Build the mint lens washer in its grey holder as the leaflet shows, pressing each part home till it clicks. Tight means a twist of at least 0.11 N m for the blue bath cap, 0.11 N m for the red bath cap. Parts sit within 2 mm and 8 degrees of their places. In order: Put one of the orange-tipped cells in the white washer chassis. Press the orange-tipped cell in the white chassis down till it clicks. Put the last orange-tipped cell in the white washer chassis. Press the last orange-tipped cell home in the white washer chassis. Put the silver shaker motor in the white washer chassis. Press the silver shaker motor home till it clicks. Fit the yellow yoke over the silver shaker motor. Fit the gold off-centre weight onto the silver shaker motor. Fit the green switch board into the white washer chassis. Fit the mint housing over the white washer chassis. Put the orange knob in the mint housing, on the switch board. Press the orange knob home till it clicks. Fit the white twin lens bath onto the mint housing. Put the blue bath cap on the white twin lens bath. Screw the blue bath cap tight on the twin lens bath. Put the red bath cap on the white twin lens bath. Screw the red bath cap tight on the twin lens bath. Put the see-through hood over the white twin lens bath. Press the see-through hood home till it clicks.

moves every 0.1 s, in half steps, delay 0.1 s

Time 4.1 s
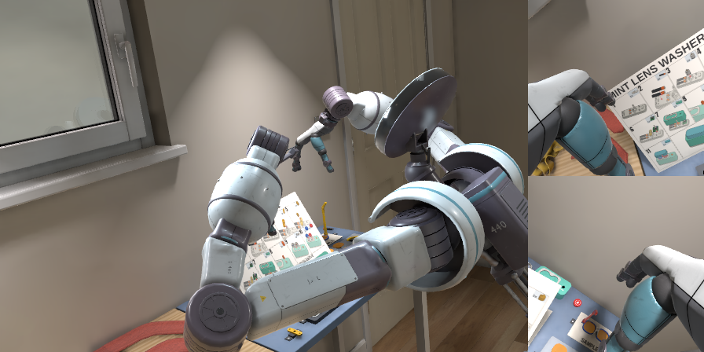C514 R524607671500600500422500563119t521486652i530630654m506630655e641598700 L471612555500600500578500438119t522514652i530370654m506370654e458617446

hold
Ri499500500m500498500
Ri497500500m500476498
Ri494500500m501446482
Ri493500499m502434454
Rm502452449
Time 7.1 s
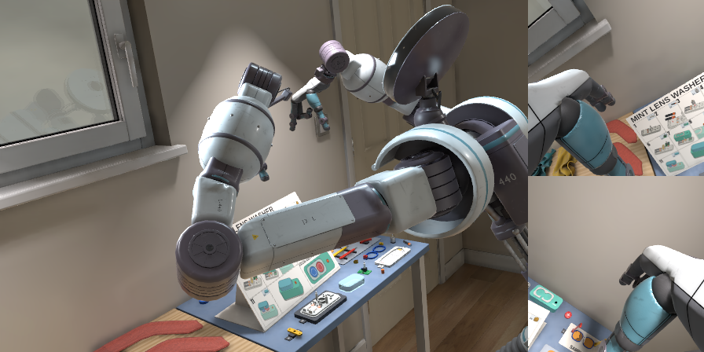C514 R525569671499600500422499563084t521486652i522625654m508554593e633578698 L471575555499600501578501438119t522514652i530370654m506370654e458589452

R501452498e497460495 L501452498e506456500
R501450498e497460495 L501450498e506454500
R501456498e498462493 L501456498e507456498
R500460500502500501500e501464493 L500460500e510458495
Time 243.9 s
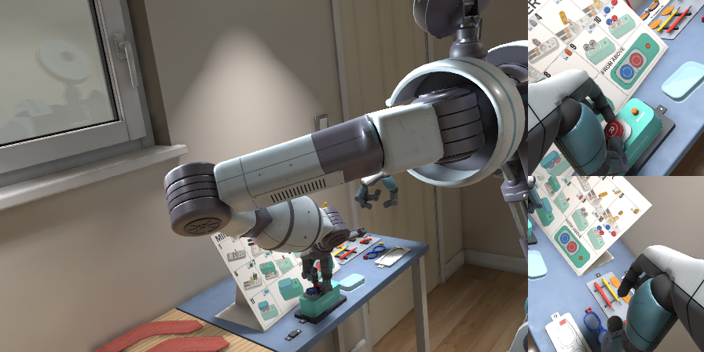C514 R574644644500600500403500524021t524529633i525586635m509554592e705624621 L511671572495600499536501407013t524465633i526419635m509445585e455566473

Lt500501500i501500500m500500503e499498477
Li500499500e502516480
L500500500501482498500t500501499
L500498500503442500500t500502500i500499500
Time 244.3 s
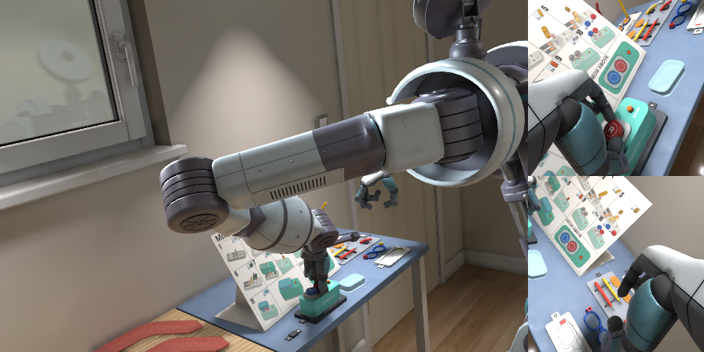C514 R574644644500600500403500524021t524529633i525586635m509554592e706624621 L510671572496600500523501403015t524466633i526417635m509445588e454563467

L502504497503408500500t500503500i500498499e514586542
L502502497503390502500i500498499e520596573
L503500500503384502500t500501500e526592594
L504500501503386502500i500499500m500500501e532584604
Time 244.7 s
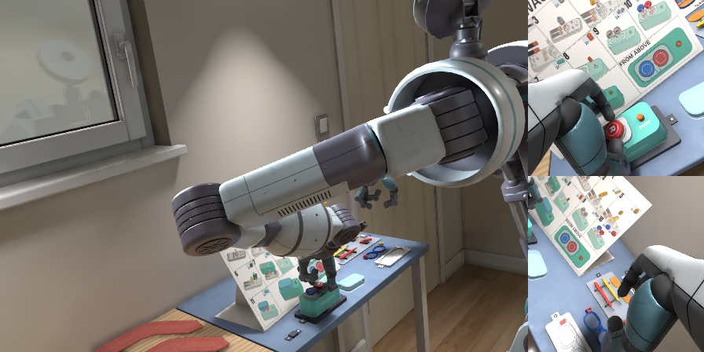C514 R574644644500600500403500524021t524529633i525586635m509554592e705624621 L511671572498600500577502436018t524469633i526416634m509445588e457577473

L504500501502398504500t500498500i500501501m500500505e535576593
L503500500499438504500t500495500i500504501
L503500500498476503500
Li499500500
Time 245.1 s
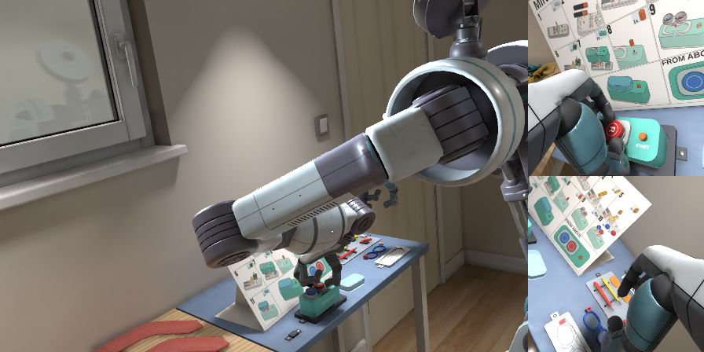C514 R574644645500600500403500524021t524529633i525586635m509554592e705624621 L511671572497600501599503488015t524466633i526417635m509445593e463591488

L501502498499512502500t500501500i500502499
L500502500497552500500t501498499i501505498m500501497e479456471
L496502502497592500500t501495498i502509497m500501496e465420439
L496498502497612500500
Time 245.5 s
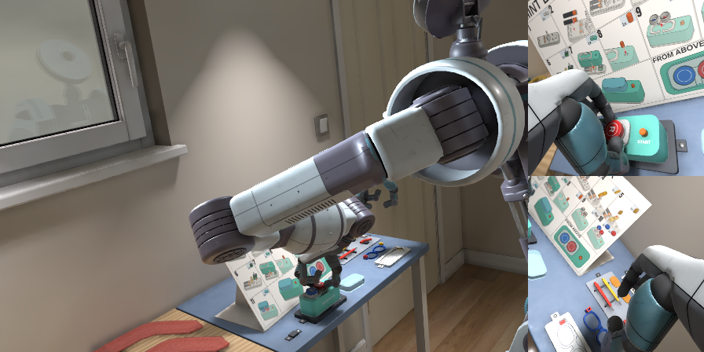C514 R574644645500600500403500524021t524529633i525586635m509554592e705624621 L511671572496600500594503466013t524465633i526418635m509446592e461589487

L500498500498616499500t500493498i501508498m500500496e471404409
L500498500497614498500m500500496
L500498500498606496500t500494498i500506498m500500498e485406438
L500500500500568497500t501498499i501502499m500500501
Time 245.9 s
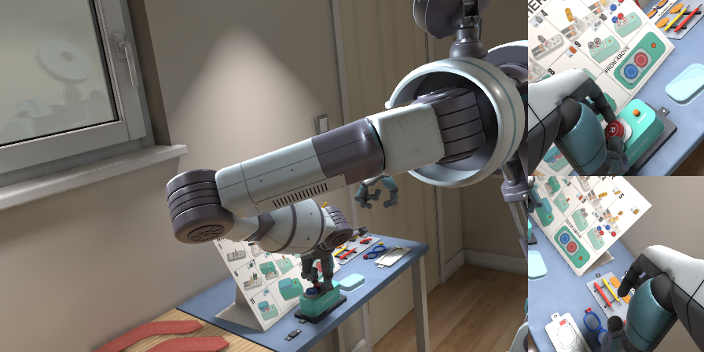C514 R574644644500600500403500524021t524529633i525586635m509554592e705624621 L511671572495600499541501409012t524465633i526419635m509446586e455570472

Lt500501500i501500500m500500503
Lt500501500i500499500
L500500500500492497500t500502500
L500500500501456498500i500499500e506538512
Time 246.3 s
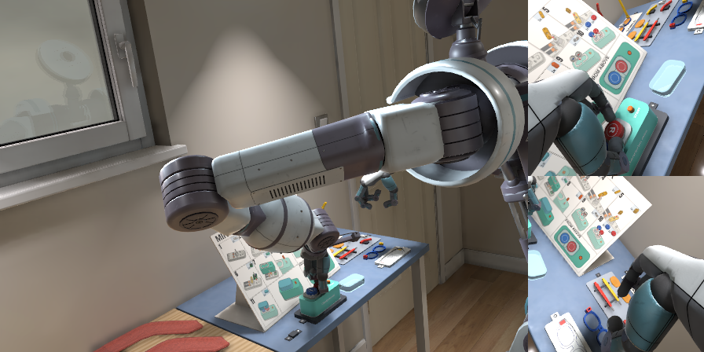C514 R574644644500600500403500524021t524529633i525586635m509554592e705624621 L511671572496600500522501403014t524466633i526418635m509446589e454562468

L501500498503416500500t500503500i500498499e512572535
L502500497504392501500e518594562
L503502500504384501500t500501500i500498499e524600583
L504500501503384502500m500500501e534602595
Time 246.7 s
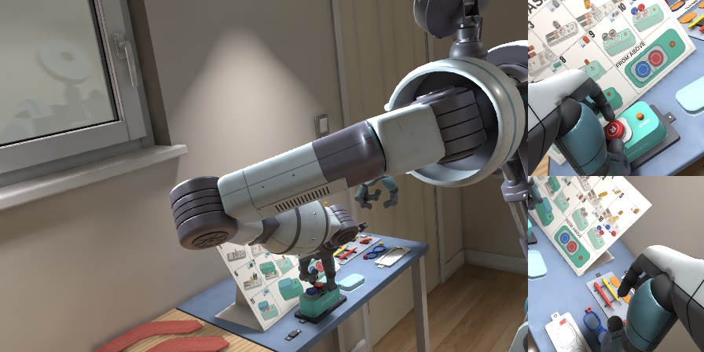C514 R574644644500600500403500524021t524529633i525586635m509554592e705624621 L511671572498600500573502432018t524469633i526416634m509446589e456574473

L504500501502388504500i500499501m500500502e540598589
L504500498499424504500i499499501m500500502
L503500500m500500502
hold
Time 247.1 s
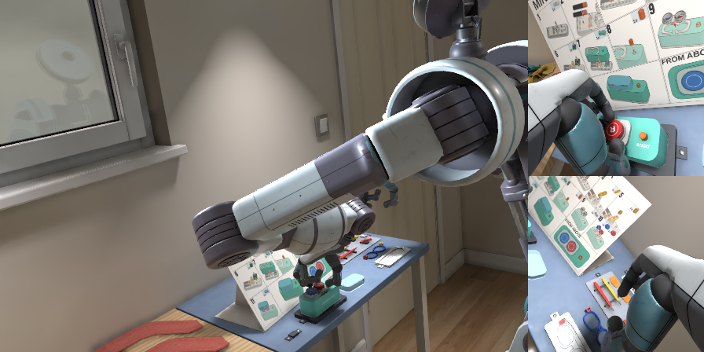C514 R574644645500600500403500524021t524529633i525586635m509554592e705624621 L511671571497600501599503487018t524469633i526414635m509446591e463592488

Lm500500501
Lt500499500i500501500
L499500502500500500500t500495500i501505500
hold
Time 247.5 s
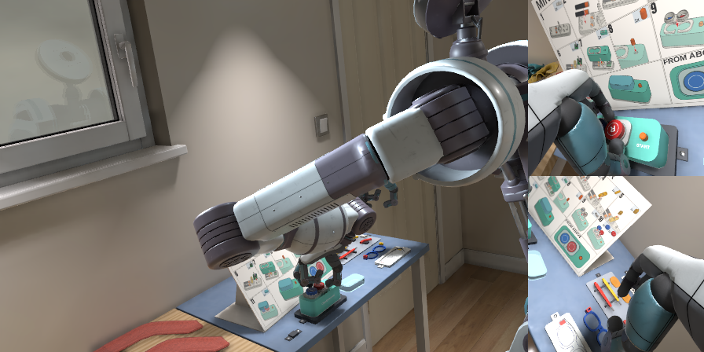C514 R574644644500600500403500524021t524529633i525586635m509554592e705624621 L511671571496600500599504489018t524468633i525415635m509446592e463592489

Li501505500
L500500500500506500500t500502500i500501500
L500500500500542500500t500499498i500504498m500500498e481462475
L499500502497586500500t501495498i501506497m500501496
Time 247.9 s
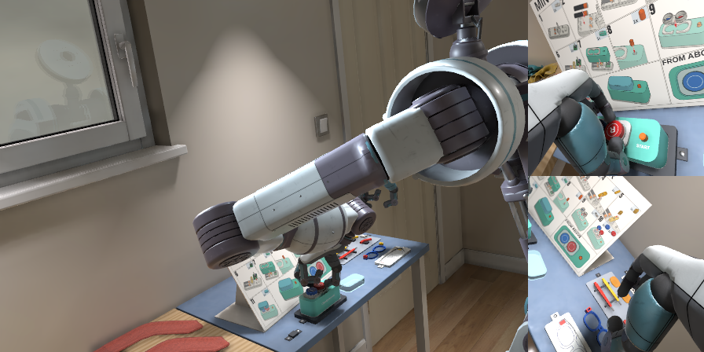C514 R574644644500600500403500524021t524529633i525586635m509554592e705624621 L511671572496600500599504485014t524467633i526418636m509446592e463592489

L497498500497610500500t501493498i501507497e464404419
L498498499497616498500t500493498i501508497m500500496
L500498500497614498500m500500496e477400415
L500500500497610498500t500494498i501507498
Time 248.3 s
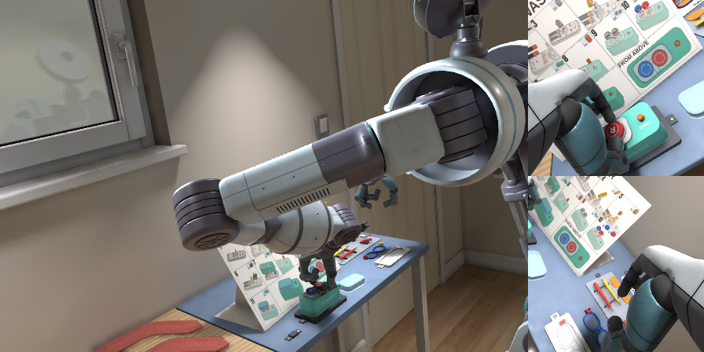C514 R574644644500600500403500524021t524529633i525586635m509554592e705624621 L510671572495600499561502421012t524465632i526419634m509447587e457575476

L499498502500576497500t500498499i500503499m500501500e490432461
L500500500501534496500t501500500i500499500m500500503
Lt501501500
L500500500501496498500t500502500i500499500
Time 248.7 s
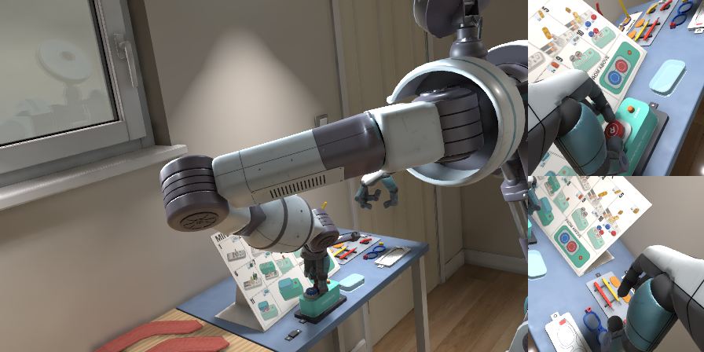C514 R574644644500600500403500524021t524529633i525586635m509554592e706624621 L511671572496600500522501402012t524465633i526418635m509447587e454562468

L500500500503462500500e504534508
L501500498503422500500t500503500i500498499
L504500498503396500500e515590559
L501500498503386502500t500501500e522594584
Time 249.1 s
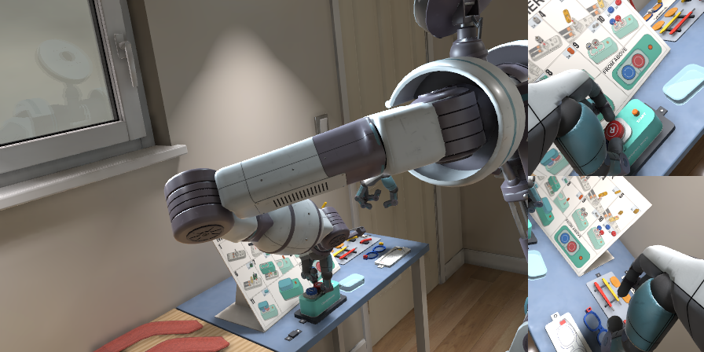C514 R574644644500600500403500524021t524529633i525586635m509554592e705624621 L511671572497600500555501416016t524468633i526416634m509447588e455569469

L503500500503384502500i500499500m500500501e531598595
L504500501503384502500i500499501m500499505e540600592
L506502499500416503500t500496500i500503501
Li500504501
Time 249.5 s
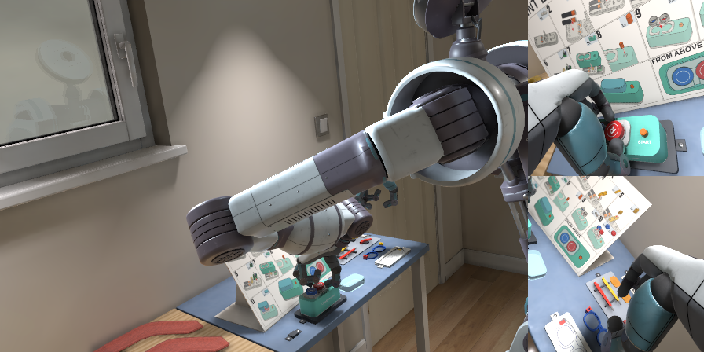C514 R574644645500600500403500524021t524529633i525586635m509554592e705624621 L511671572498600502598502481018t524469633i526415635m509446591e461588485

L501500498498492503500t500496500i500504500
L500500500499502502500t500499500i500499500
L500500500497534500500i500502499m500500499
L497500500497578500500t500497499i501506498m500500496e470432452
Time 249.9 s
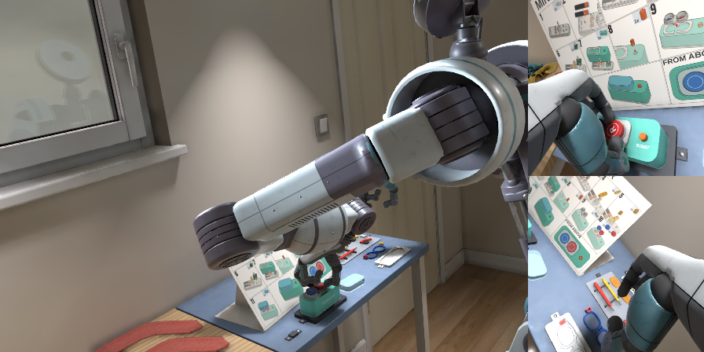C514 R574644644500600500403500524021t524529633i525586635m509554592e705624621 L511671572497600500599503486014t524465633i526417635m509446593e463592489

L497500500497606500500t500494498i501509497
L497500500497616500500m500500496e467400411
L498500499498616499500t500492497i501508497m500500496
L500498500497612498500t501493498e482400428
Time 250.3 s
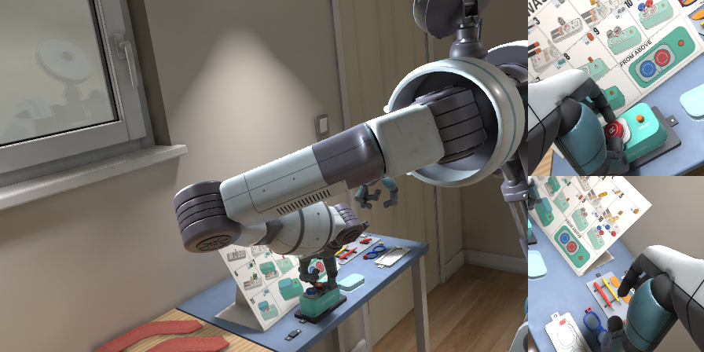C514 R574644644500600500403500524021t524529633i525586635m509554592e705624621 L511671572495600499564503423012t524465633i526419635m509446588e457577477

L500500500498584496500t500497499i500504499m500500499
Lt500501500i500501500m500500503
Li500499500m500500503
L500500500501500498500t500501500
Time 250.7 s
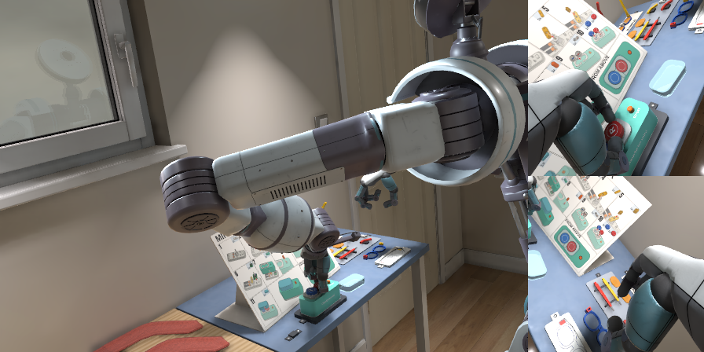C514 R574644644500600500403500524021t524529633i525586635m509554592e706624621 L511671572496600500523501403013t524465633i526419635m509446587e455563468

L498500499503472500500t500501500i500499500e502524504
L500500497503430500500t500502500i500498500
L502500497503400500500t500503500e515586552
L503500500504388501500t500502500i500498499e522592579
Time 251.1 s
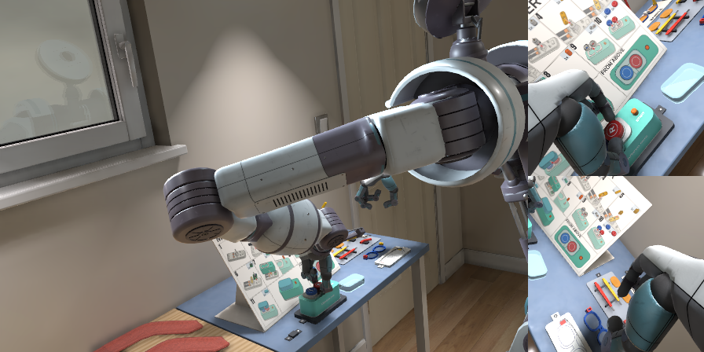C514 R574644644500600500403500524021t524529633i525586635m509554592e705624621 L511671572497600500551501414016t524467633i526416635m509446589e455568468

L504500501503384502500
L504502498500384503500i499499500m500500502e538604595
L504500498500408503500t500497500i500503501m500500504
L503500500499452504500t500495500i500504501
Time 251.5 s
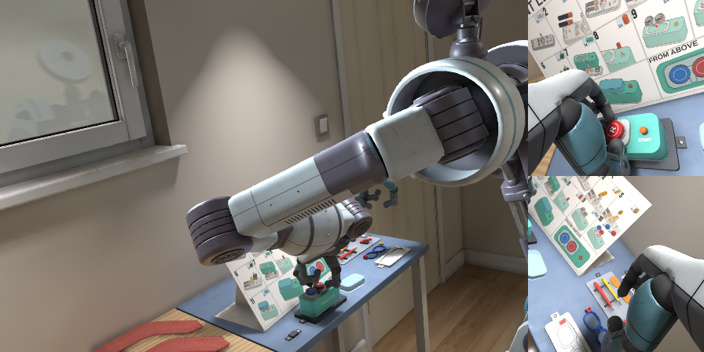C514 R574644644500600500403500524021t524529633i525586635m509554592e705624621 L511671571498600501597502477018t524469633i525415635m509446590e461587483

Li500505500
L500500500499500502500i500499500
L500500500499526502500t500501500i500502499e490472490
L499500502497570500500t501498499i501505498m500500497
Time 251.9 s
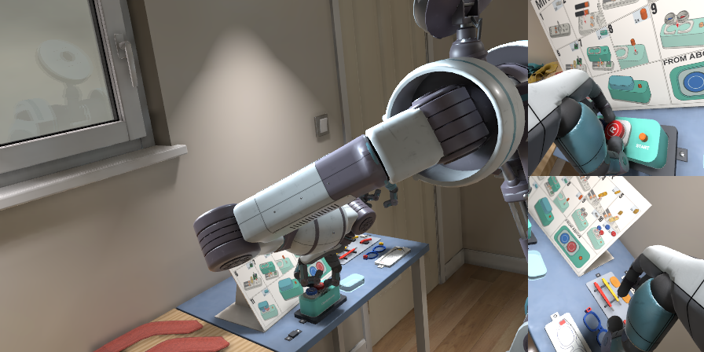C514 R574644644500600500403500524021t524529633i525586635m509554592e705624621 L511671571497600500599503488013t524465633i526417635m509446593e463593488

L497500500497602500500t501495498i502509497m500501496e463410427
L497502498496614499500
L498500499497616498500t500493498i501508498m500500496e472402412
L500498500497614498500m500500496e481400423
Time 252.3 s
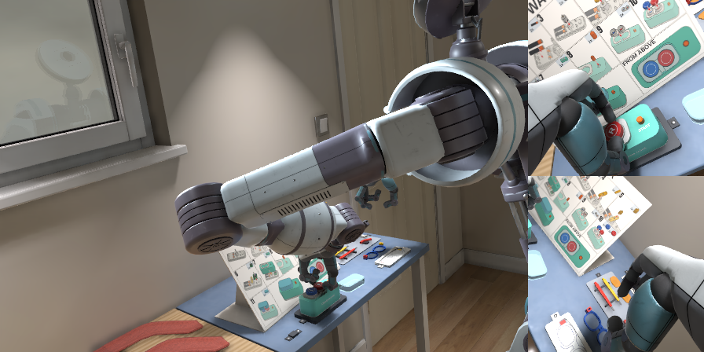C514 R574644644500600500403500524021t524529633i525586635m509554592e706624621 L511671572495600499568502427012t525465633i527419635m509447589e457578477

L500498500500592497500t500496499i501504499m500500499
L498500499501550496500t500500499i500501500m500500502
Lt500501499i500499499m500500503
Lt500501500
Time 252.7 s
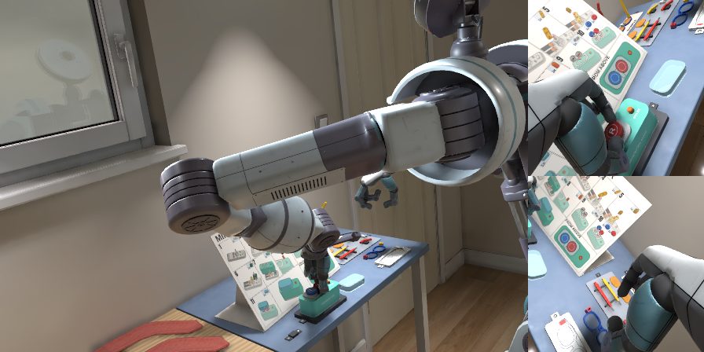C514 R574644644500600500403500524021t524529633i525586635m509554592e705624621 L511671572496600500522501402013t525465633i526419635m509446588e455563467

L500500500500478500500t500502500i500499499e500516507
L500500500502438501500t500502500i500499500e505552523
L501500498503404500500t500503500i500498500e513582548
L502500497504388501500t500501500i500498500e521594571
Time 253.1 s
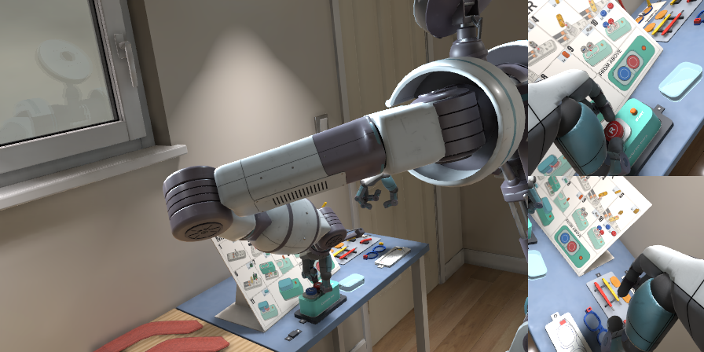C514 R574644644500600500403500524021t524529633i525586635m509554592e705624621 L511671572497600500540501408015t525467633i526417635m509446589e455567468

L504502498503384502500i500498500e528600588
L504500501503384502500m500500501e536602594
L506500499500402503500t500498501i500502501m500499504
L503500500499444504500t499496501i500504501
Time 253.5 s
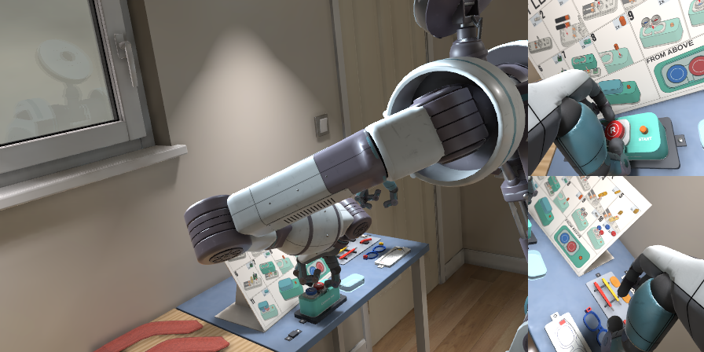C514 R574644644500600500403500524021t524529633i525586635m509554592e705624621 L511671572498600501596502474017t525468633i526415635m509446590e460586483

Lt499496500i500505500
L501500498t500497500i500499500
L501502498499518502500t500500499i500502499m500500499e493482495
L499502502497560500500t501497498i501506497m500500496
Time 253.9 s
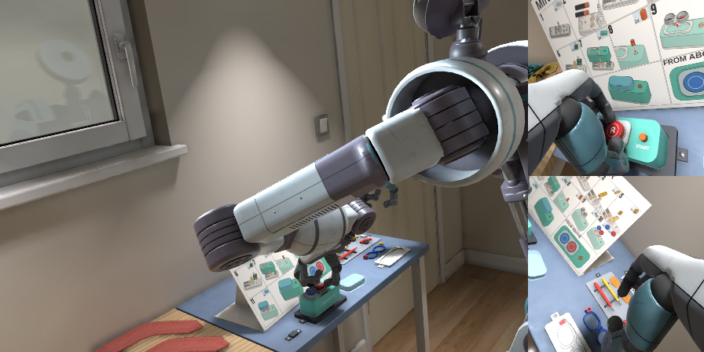C514 R574644644500600500403500524021t524529633i525586635m509554592e705624621 L511671571496600500599504488014t524465633i526417636m509445593e463593488

L496500502497596500500t500494497i501510496e464412433
L498500499496614499500i501508497m500500496
L498498499497616498500t500493498m500500496e471400409
L498498499497614498500i501507498m500500496e479402419
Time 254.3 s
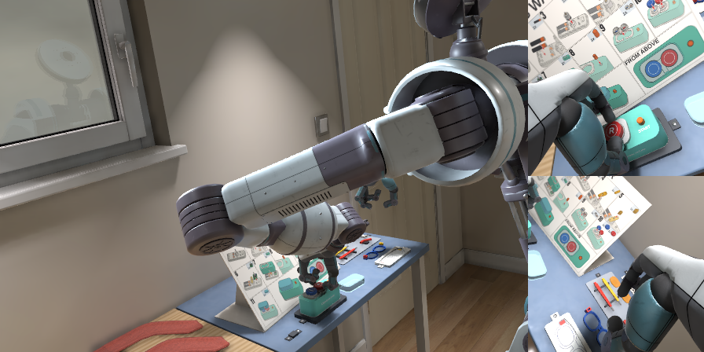C514 R574644645500600500403500524021t524529633i525586635m509554592e705624621 L511672572495600499577503437013t524465632i526419634m509445589e458579478

L500498500500600497500t501495499i501505499m500500498
L500498500501558496500t500499500i500501500m500500502
L498500499501520496500t500501500i500500499m500500503
Li500499499
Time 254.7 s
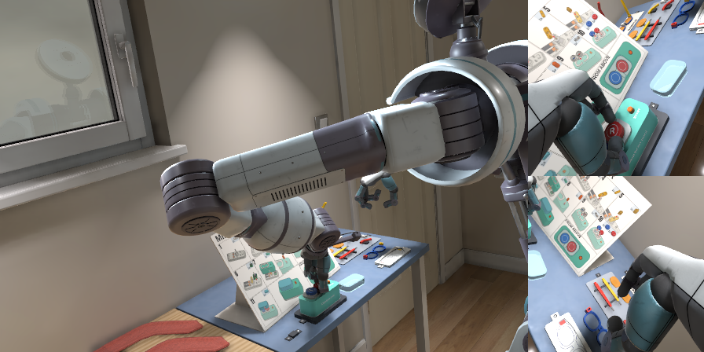C514 R574644644500600500403500524021t524529633i525586635m509554592e706624621 L511671572496600500523501403013t525465633i526419635m509445587e455564467

L500500500501486498500t500502499e500508503
L500500500503448500500i500499500
L501500498503410500500t500503500i500498500e510576544
L502500497503390500500t500502500
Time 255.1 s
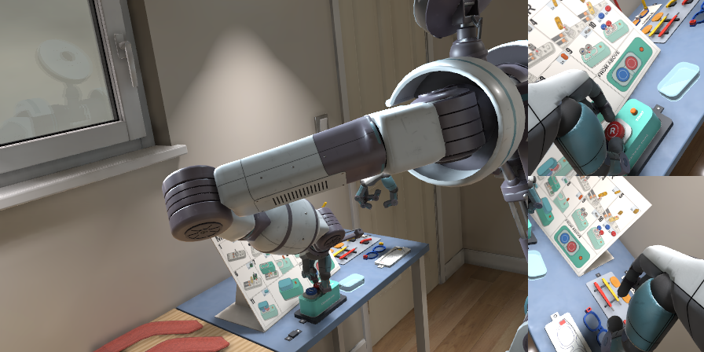C514 R574644644500600500403500524021t524529633i525586635m509554592e705624621 L511671572497600500544501410016t525467632i526417634m509445588e455567467

L503500500503386502500e527596590
L504500501502384504500i500499500m500500501e537598597
L504500501502394504500t500500501m500500503
L504502498500434503500i500499501m500500504e528562554
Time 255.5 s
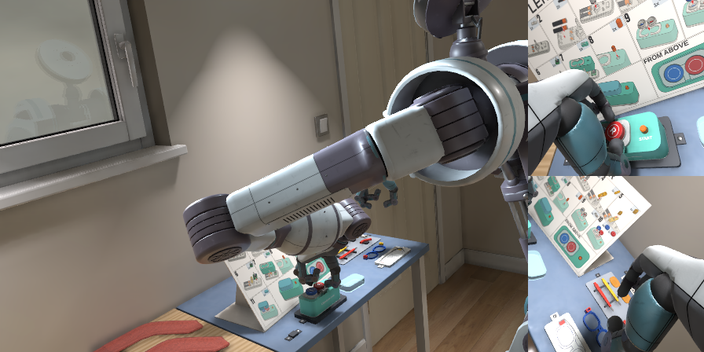C514 R574644645500600500403500524021t524529633i525586635m509554592e705624621 L511671572498600501595502470018t524469632i526416634m509445589e460585482

L504502498498474503500
L500498500
hold
Lt500498500i500502500
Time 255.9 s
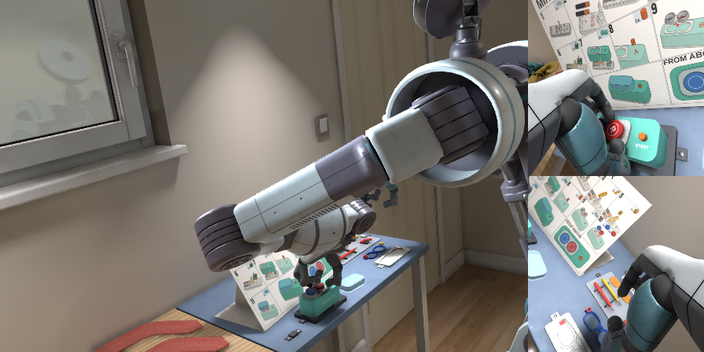C514 R574644644500600500403500524021t524529633i525586635m509554592e705624621 L511671571496600500599504490019t524469633i526415635m509445592e463593489

Lt500495500i500505500
L500500500500502500500
Li500499500
Lt500502500i500501500
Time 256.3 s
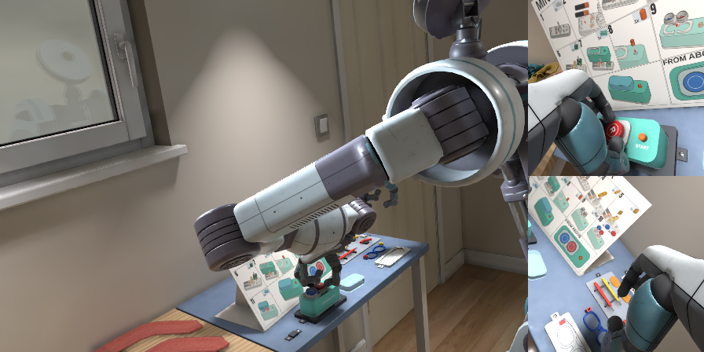C514 R574644645500600500403500524021t524529633i525586635m509554592e705624621 L511671572496600500599504489014t524465633i526418636m509445592e463593489

Lt500498498i501506498m500500498
L500502500500506500500t501492496i502512495m500501496
L500502500500522500500t501488495i502513494
L500500500500540500500t501489496m500500496e484464474
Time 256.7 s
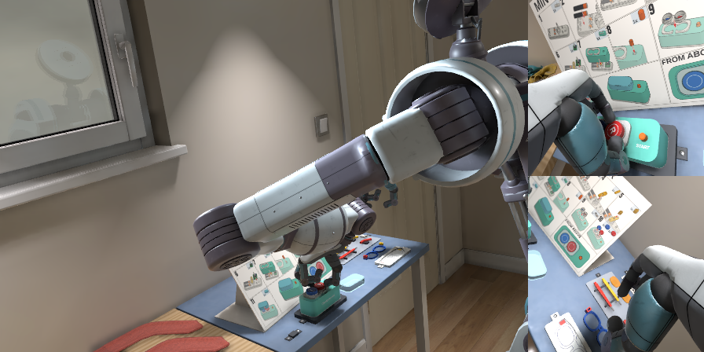C514 R574644645500600500403500524021t524529633i525586635m509554592e705624621 L511671572496600500599504485012t525465632i526419635m509446590e463593488

L498500499498548499500t501488496i503514495m500500496
L498500499498548499500m500500496
L500500500498548499500m500500496e484458464
L500502500500550500500i502514494m500500496
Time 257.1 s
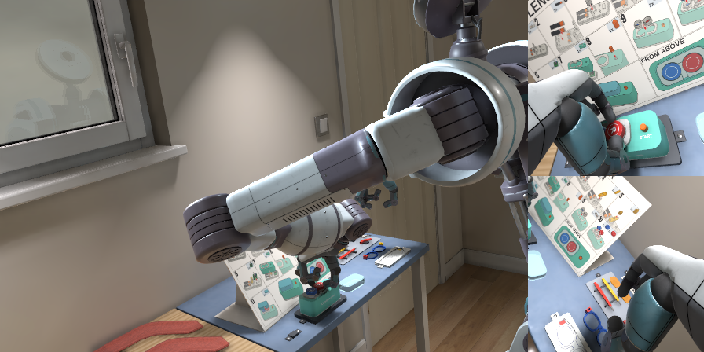C514 R574644644500600500403500524021t524529633i525586635m509554592e705624621 L511671572496600500589503454011t526464633i527419635m509446585e460585482

L499502502500550500500
L500500500498546499500m500500497e489460463
L500500500498534499500
L502502501501524498500t498488495m500499498
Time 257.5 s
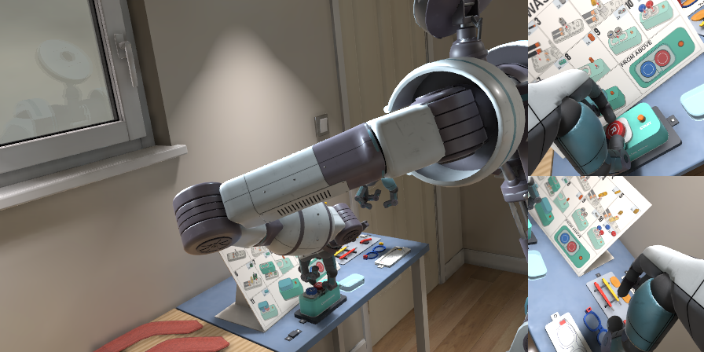C514 R574644644500600500403500524021t524529633i525586635m509554592e705624621 L510671572496600500569503428012t527464633i526419636m509446581e457577475

L502502501501518498500
L502502501500518500500
L502502501500516500500
L500502500500516500500
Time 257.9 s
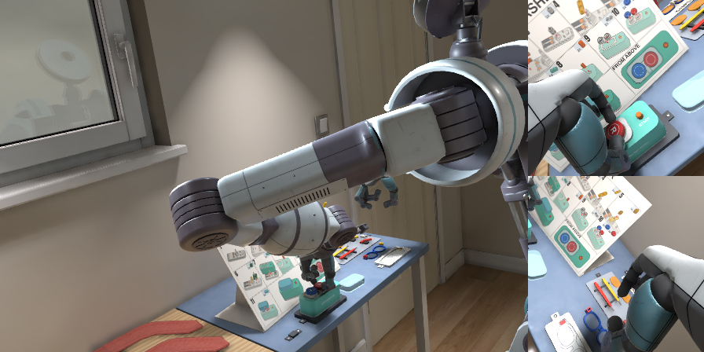C514 R574644644500600500403500524021t524529633i525586635m509554592e705624621 L510671572496600500559503419012t526464633i526419636m509445579e456574471

L500500500500500500500
hold
hold
hold
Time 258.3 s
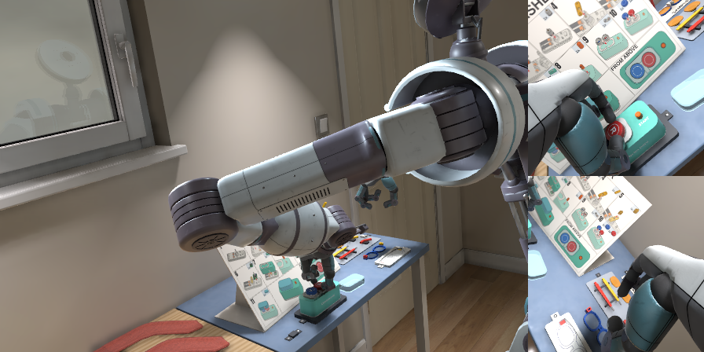C514 R574644644500600500403500524021t524529633i525586635m509554592e705624621 L511671572496600500558502419012t526464633i526419636m509445579e456574471

hold
Lt499489496i502513494m500499499
Lt499495498i501507497
Lt500501500i500501500m500501500
Li500499500m500501501
Lt500501500
Lt500501500i500499500
Lt500502500i500498500
Lt500505500i500495500
Lt500503500
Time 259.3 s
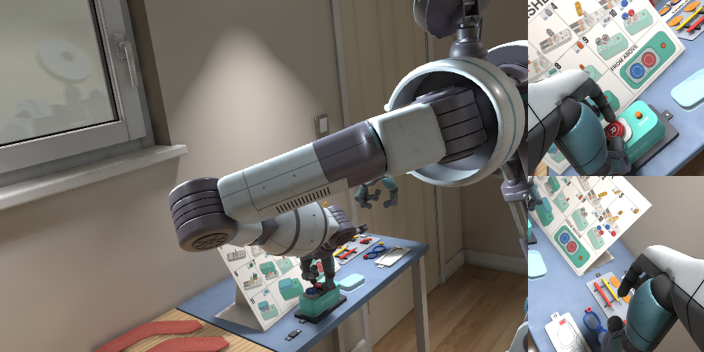C514 R574644644500600500403500524021t524529633i525586635m509554592e705624621 L511671572496600500558503419015t526466633i526417636m509445579e456574471

Lm500500503
Lt499500500m500500507
Li500501499m500501509
Lm500501509
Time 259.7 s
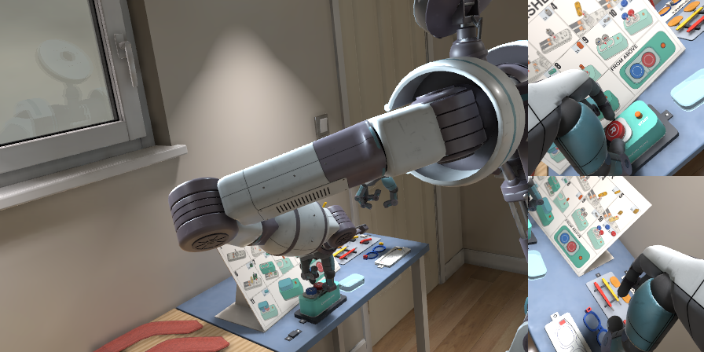C514 R574644644500600500403500524021t524529633i525586635m509554592e705624621 L511671572496600500558503419020t525469633i526413636m509445584e456574471

L500486500t499500500
L500462500i499500500m500500504e495476497
L500438500e492462494
L500424500e493454493
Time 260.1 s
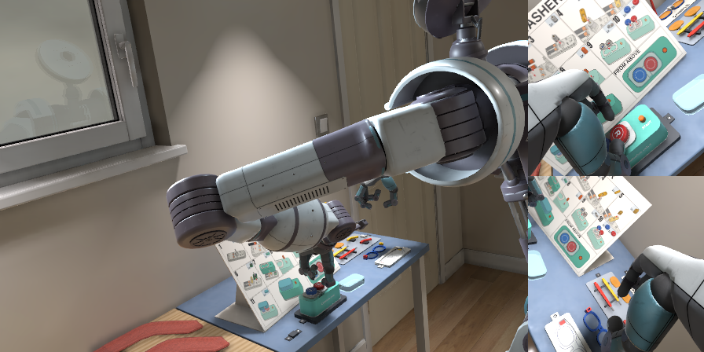C514 R574644644500600500403500524021t524529633i525586635m509554592e705624621 L510666572496600501558503419019t524470633i525414635m509446592e456572470

L500436500e495462494
L500458500
L500486500
hold
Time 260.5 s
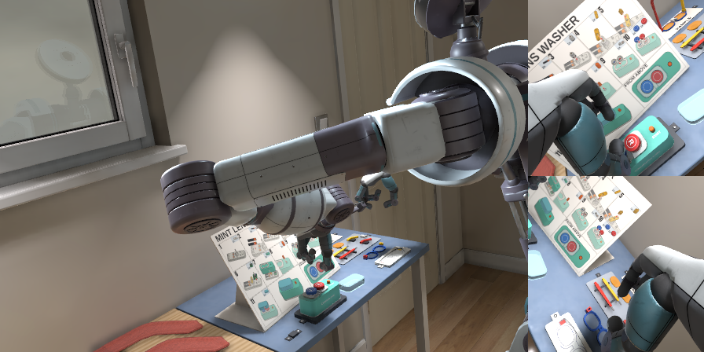C514 R574644644500600500403500524021t524529633i525586635m509554592e705624621 L511655572496600500558503419019t524470633i525414635m509446593e455564468

hold
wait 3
Lt500501500
Lt500504506i500494508m499499507
Lt500516516i501480517m498491530
